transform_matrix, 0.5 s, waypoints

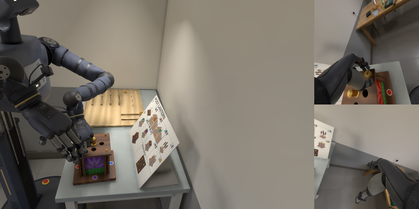R 400 -420 417, 0 0 -100, 97 -26 0, 96, tips 15 -12 123, 21 106 124, 4 106 125, -13 107 122, -28 104 102. L 348 -177 173, -1 0 -100, -59 81 0, 30, tips 15 -24 124, 23 -69 125, 6 -69 125, -10 -39 64, -22 -39 57. Base. Camera 615 -836 817, 5 87 -50, 99 1 11
right matrix: 0.259 0.966 0.002 0.400 0.966 -0.259 0.002 -0.420 0.002 0.001 -1.000 0.417; gripper: 0.096; thumb: 0.015 -0.012 0.123; index: 0.021 0.106 0.124; middle: 0.004 0.106 0.125; ring: -0.013 0.107 0.122; little: -0.028 0.104 0.102
left matrix: -0.809 -0.588 -0.011 0.348 -0.588 0.809 -0.002 -0.177 0.010 0.005 -1.000 0.173; gripper: 0.030; thumb: 0.015 -0.024 0.124; index: 0.023 -0.069 0.125; middle: 0.006 -0.069 0.125; ring: -0.010 -0.039 0.064; little: -0.022 -0.039 0.057
base: 0.000 0.000 0.000

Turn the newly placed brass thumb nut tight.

right matrix: 0.259 0.966 0.002 0.400 0.966 -0.259 0.002 -0.420 0.003 0.001 -1.000 0.417
left matrix: -0.198 -0.980 -0.002 0.348 -0.980 0.198 0.001 -0.178 0.000 0.002 -1.000 0.174; gripper: 0.017; thumb: 0.015 -0.030 0.124; index: 0.023 -0.063 0.125; middle: 0.006 -0.064 0.125; ring: -0.010 -0.040 0.065; little: -0.021 -0.039 0.059
